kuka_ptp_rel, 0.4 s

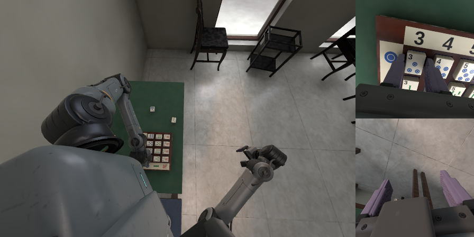R joints 21 -5 -14 84 1 -105 14, 535 -119 159, 0 0 -100, 0 -100 0, 94. L joints 23 53 -111 128 -18 -71 86, 37 182 41, 0 0 -100, 55 84 0, 39. Torso joints 562. Base. Head 59 69. Camera 189 48 869, 19 31 -93, 86 -51 0

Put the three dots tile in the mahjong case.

L: PTP_REL {A1 -1.42, A2 0.97, A3 2.27, A4 1.80, A5 -2.24, A6 -1.18, A7 0.70}
L: GRIP(45.8)
